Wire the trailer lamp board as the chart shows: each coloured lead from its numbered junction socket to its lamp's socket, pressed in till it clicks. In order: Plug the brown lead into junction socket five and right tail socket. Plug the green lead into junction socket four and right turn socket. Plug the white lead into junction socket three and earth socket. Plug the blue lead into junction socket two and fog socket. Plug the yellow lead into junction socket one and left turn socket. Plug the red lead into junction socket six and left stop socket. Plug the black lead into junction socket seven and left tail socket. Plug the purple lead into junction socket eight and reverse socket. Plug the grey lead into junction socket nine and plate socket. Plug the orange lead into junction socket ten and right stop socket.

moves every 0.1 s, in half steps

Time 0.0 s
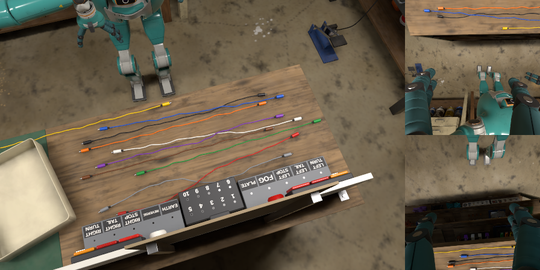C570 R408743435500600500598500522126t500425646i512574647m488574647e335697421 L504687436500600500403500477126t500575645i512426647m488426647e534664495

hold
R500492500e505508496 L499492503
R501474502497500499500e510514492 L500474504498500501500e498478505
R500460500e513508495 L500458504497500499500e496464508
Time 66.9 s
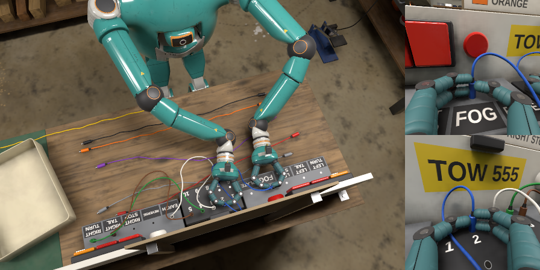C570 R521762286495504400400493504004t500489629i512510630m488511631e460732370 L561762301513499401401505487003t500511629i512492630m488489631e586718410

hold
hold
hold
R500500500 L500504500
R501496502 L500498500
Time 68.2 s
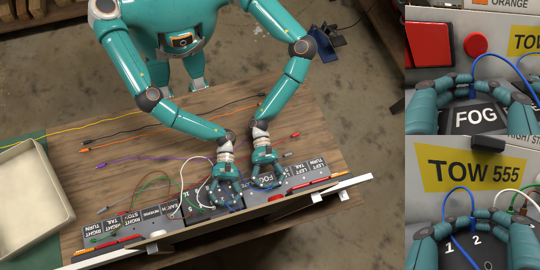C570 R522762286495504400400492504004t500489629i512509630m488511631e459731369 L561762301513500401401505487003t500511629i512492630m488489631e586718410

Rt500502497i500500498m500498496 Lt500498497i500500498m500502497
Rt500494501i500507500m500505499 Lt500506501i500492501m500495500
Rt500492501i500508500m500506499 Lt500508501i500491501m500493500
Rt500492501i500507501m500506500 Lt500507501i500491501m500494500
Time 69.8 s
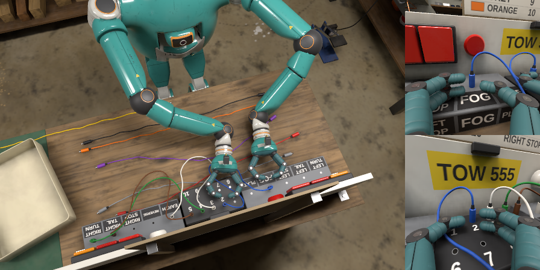C570 R522761293500504400400494500022t500480629i512519631m488519630e454730366 L560761310509500400400504491022t500520630i512481631m488481630e592715415

R484456514497462491500 L471434577500542513500e561438573
R474448510496454489500 L459428579505550513500
R468442512498448490500 L448430579508554510500
R454446519502446495500 L437442579514554503500
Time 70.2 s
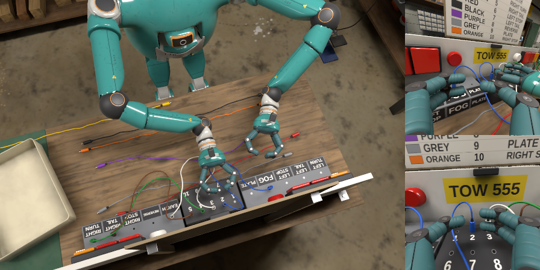C570 R518750296532501405405500468022t500480629i512519631m488519630e431719358 L551747327475503403403495525022t500520630i512481631m488481630e604703432

R441448526504444500500 L434452576519552495500
R430456530505446507500 L431464568523548487500
R423466533507450512500 L432476559523542483500
R418480537509456518500 L431486549525538480500
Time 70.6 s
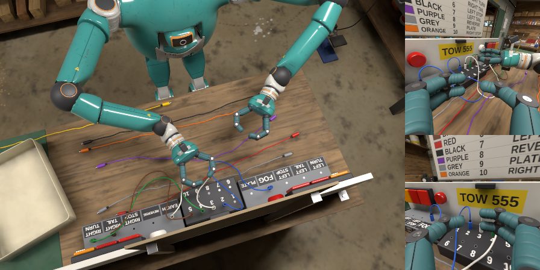C570 R504741303565507424424499435022t500480629i512519631m488519630e400705359 L536740342445520419417495555022t500520630i512481631m488481630e608694443

R417488539508460523500 L432492542524534478500
R415494540507462525500 L434494540521532477500
R413496541508466527500 L435498539521530477500
R411500542506468528500 L435504537521530477500e485488471
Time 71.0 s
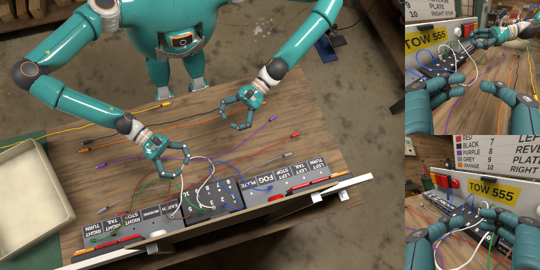C570 R489739311579521442442492419022t500480629i512519631m488519630e377695371 L523739350434540436429496570022t500520630i512481631m488481630e605687441

R410502540505468530500 L436506534521528477500e480490465
R409506538505468532500 L440510533521526477500e471482455
R408502538503468531500 L435510533521526477500e465472451
R406506539503470531500 L437516532521524475500e454470445
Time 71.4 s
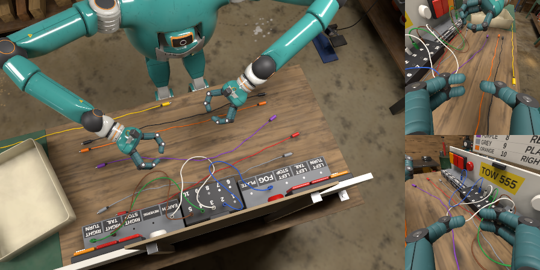C570 R470740320583540462465485408022t500480629i512519631m488519630e362691385 L510741358432560458444495583022t500520630i512481631m488481630e599683432

R404506540502468533500 L437520532520522473500
R403504544502468535500 L439522531519520472500
R398506548505468537500 L437526532519520470500
R397504551506468538500 L437526532518518468500
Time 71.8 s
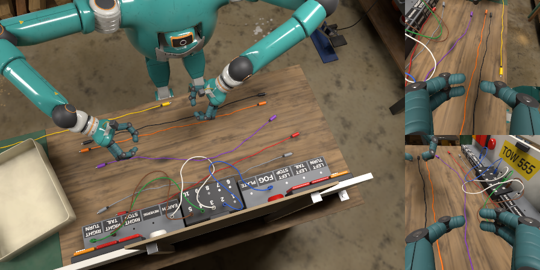C570 R450742331578560481491481402022t500480629i512519631m488519630e354689397 L496746366441577478457492590022t500520630i512481631m488481630e586676419

R397506555506470540500 L435528533517516466500
R401508560507474542500 L435530533515512465500e393460448
R401510562508476544500 L436532534512510464500
R401510562506480551500 L437534536508510463500
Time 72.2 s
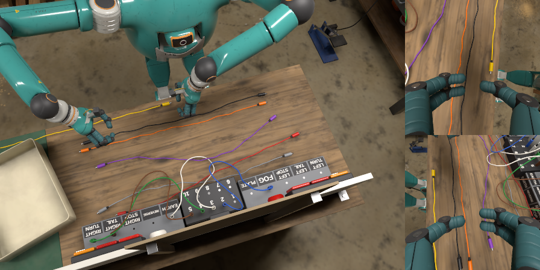C570 R425744345556583500519487403022t500480629i512519631m488519630e349687406 L481754374464593496465491593022t500520630i512481631m488481630e563669407

R404510557503486554500 L437538538506508464500
R414508549499492556500 L443540536504504464500
R424508541497496555500 L449542534501504468500
R439508531496500546500 L459542528499502475500
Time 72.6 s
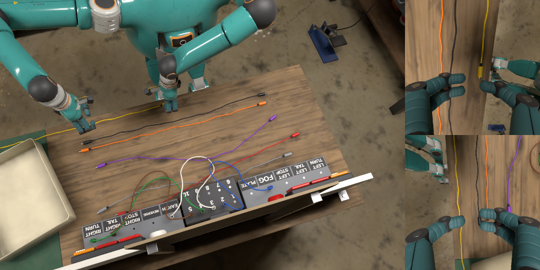C570 R407746356524597503528496404022t500480629i512519631m488519630e347686414 L471761381487599500468496594022t500520630i512481631m488481630e537666402

R455508521497500537500 L467542521499502481500
R474514512498500522500 L481538511500500487500e445512497
R489522506500500511500 L493534505e465510498
R497518503500500504500 L498520501e489506498
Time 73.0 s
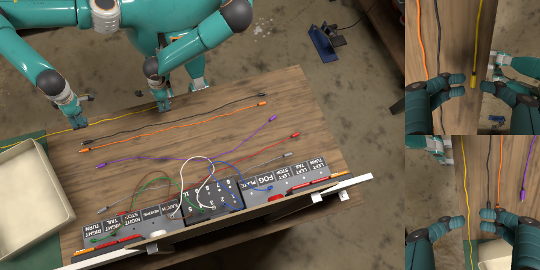C570 R398750360501600500529500404022t500480629i512519631m488519630e347686415 L465771385500600500468500595022t500520630i512481631m488481630e524669400

hold
hold
hold
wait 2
R502496499 L500498500
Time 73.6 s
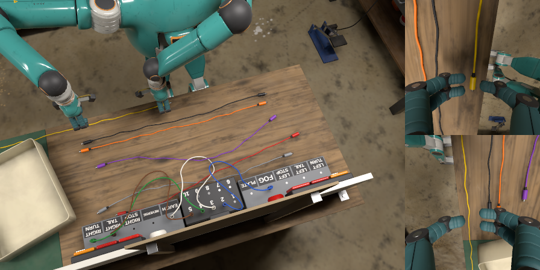C570 R398751360500600500529500404022t500480629i512519631m488519630e347686414 L465771385500600500468500595022t500520630i512481631m488481630e524669400

R502494499 L500496500
hold
hold
hold
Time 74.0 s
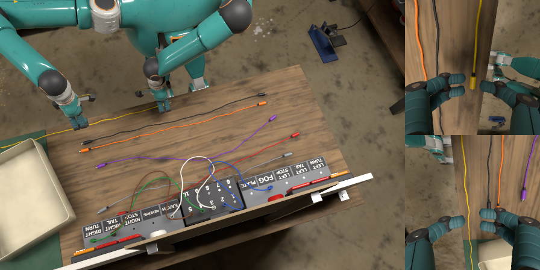C570 R399750360500600500529500404022t500480629i512519631m488519630e347686414 L465771385500600500468500595022t500520630i512481631m488481630e524669400

L503512501502504499500t500498499i500501500m500501500
L503526503502506499500t500495498i500503499m500503499
L503530503t500498500i500501500m500501500
L501526502t500496499i500503499m500503499
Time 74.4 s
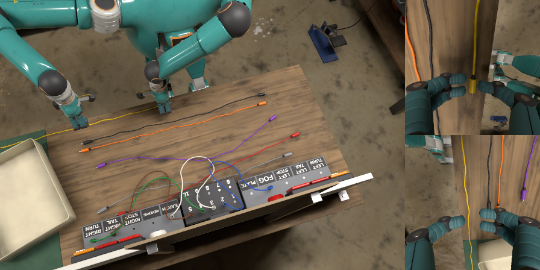C570 R399750360500600500529500404022t500480629i512519631m488519630e347686414 L465776385500600500471500596017t500517629i512483630m488482630e524672399

L501520502t500501501i500501501m500501501
L500512500t500499500i500502500m500502500
L500508500t500499501i500503501m500502501
Lt500496500i500505500m500505500
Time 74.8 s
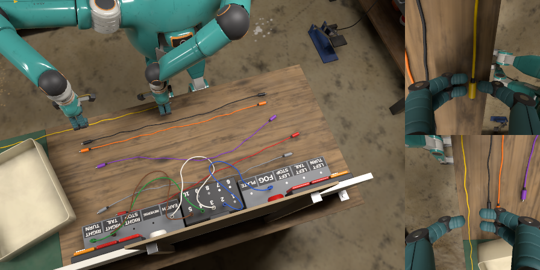C570 R399750360500600500529500404022t500480629i512519631m488519630e347686414 L465778385500600500471500596013t500516629i512485631m488485631e523674398

Li500505500
Lt500496500i500505500m500505500
Lt500502500i500505500m500499500
Lt500501500i500501500m500501500
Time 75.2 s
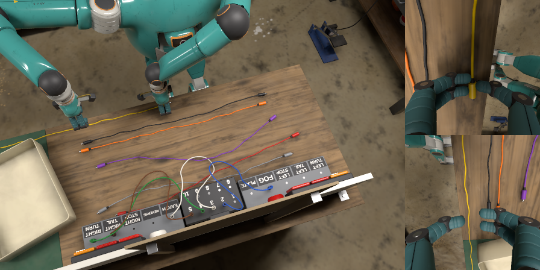C570 R399750360500600500529500404022t500480629i512519631m488519630e347686414 L465778385500600500471500596008t500514630i512490631m488487631e523674398

Lt500496498i500503498m500504498
Lt500491495i500505496m500507496
Lt500490495i500507496m500509496
Lt500491495i500507496
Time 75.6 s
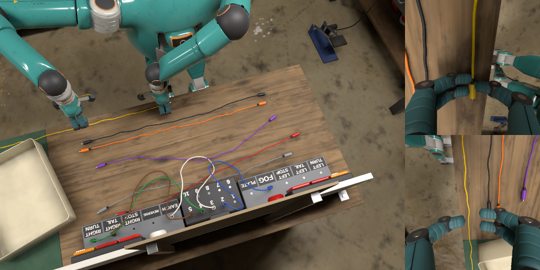C570 R399750360500600500529500404022t500480629i512519631m488519630e347686414 L465778385500600500471500596005t500512629i512491630m488489630e523674398

L500498500t500490494i500509495m500510495
L500484500t500484489i500514492m500515492
L500464500t500482487i500515490m500516490
R502502499 L504442500t500481486i500515490m500516490
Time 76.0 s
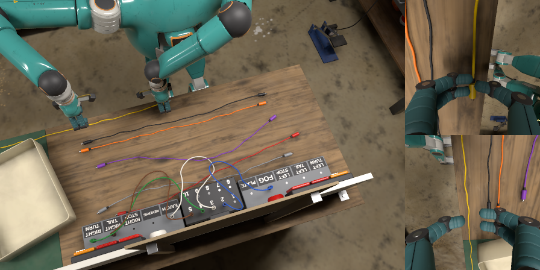C570 R399750360500600500529500404022t500480629i512519631m488519630e347686414 L466773385500600500471500596004t500512629i512492630m488490630e524672399

R506508500 L515430501m500517490e532460518
R513516501503500501500 L551432505505502502500e565458521
R520522503 L585442511508504505500e600466523
R522524502 L607456512508504505500e617476527
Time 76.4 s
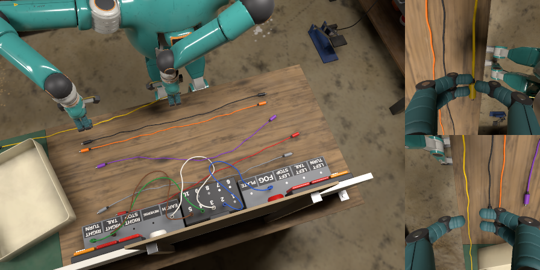C570 R402754360500600501529501404022t500480629i512519631m488519630e348687411 L478760387497600504472496596003t500512629i512492630m488489630e538663404

R520520501 L612466514508504504500e619484533
R515518501503500501500 L613474516505502502500e613490539
R515518501 L613482518504500500500e609496547
R515518501 L614486520504500500500e604500555
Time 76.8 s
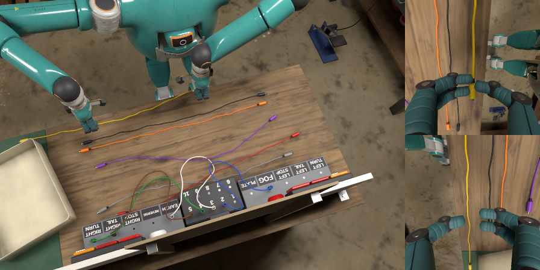C570 R405758361499600503529503404022t500480629i512519631m488519630e349687407 L503754391495600507474492596003t500512629i512492630m488489630e563661412

R514518503 L616488521504500500500e600506563
R514516503500502500500 L615490522e597508571
R514516503 L613494522e587514574
R514516503502500499500 L615498523e581518581
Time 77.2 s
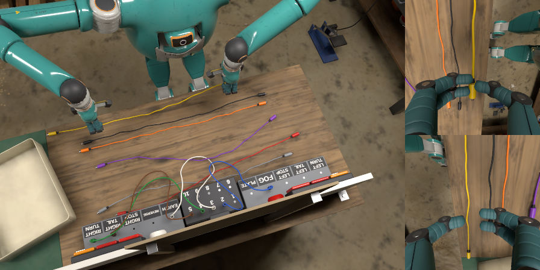C570 R408762361499600503528503404022t500480629i512519631m488519630e350688404 L528753396494599509474490596003t500512629i512492630m488489630e584663428

R514518503 L616504525501498497500
R514516503 L613512529499498496500
R515518505 L609522530499498496500
R513516506 L606532533499498496500e552538588
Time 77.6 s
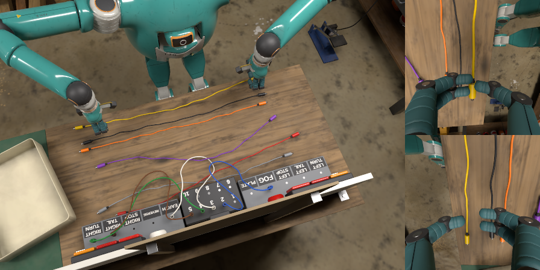C570 R411766362499600504528504404022t500480629i512519631m488519630e351688401 L552756403495600508472491596003t500512629i512492630m488489630e600670447

R513516506 L601542535497500497500e547552587
R514516508499500498500 L590550537494500496500e542558585
R514514508497500499500 L581556534493498494500
R509514507496498500500 L566554529493500494500
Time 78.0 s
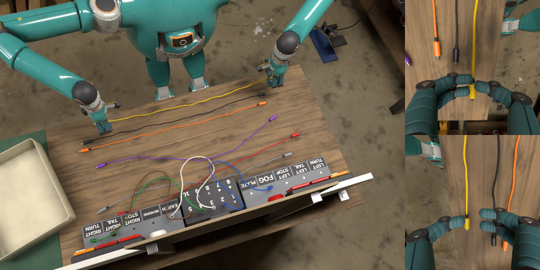C570 R414768364500600503528503404022t500480629i512519631m488519630e352689399 L569766409497600504471495596003t500512629i512492630m488489630e609681465

R507512508 L550548524494500496500
R505508507497500499500 L534538517494500496500
R504506505 L524528513
L512516508
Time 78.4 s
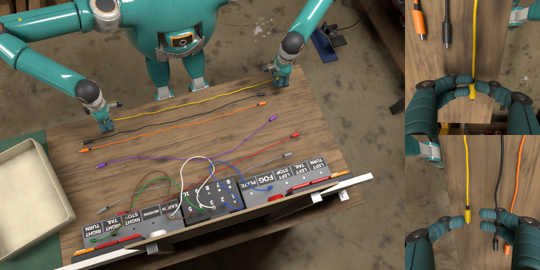C570 R415771365500600501528501404022t500480629i512519631m488519630e352689399 L578775414500600501472499596003t500512629i512492630m488489630e611686473

hold
hold
hold
R500520504498506501500t500502500i500499500m500499500
R497538510498510501500t500505498i500496499m500497499
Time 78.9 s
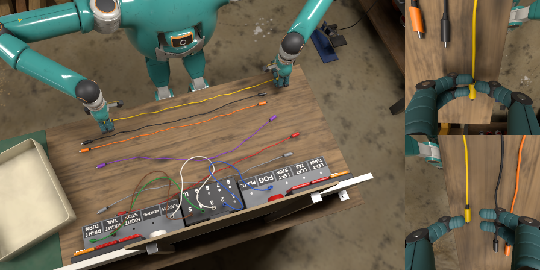C570 R415772365500600500527500404022t500480629i512519631m488519630e352690399 L578775414500600501472499596003t500512629i512492630m488489630e611686474

R497538510t500502500i500499500m500499500
R499528503498502501500t500504498i500496498m500497499
R500520500t500499500i500499500m500499500
R500514500t500502499i500497499m500497499
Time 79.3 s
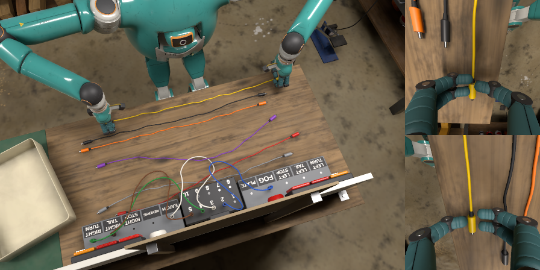C570 R415779366500600499524499403015t500484628i512515629m488516629e353691397 L578775414500600501472499596003t500512629i512492630m488489630e611686474

R501510502t500503501i500497501m500496501
Rt500503502i500497502
R499510503i500497502m500497502
Rt500497502i500497502m500501502
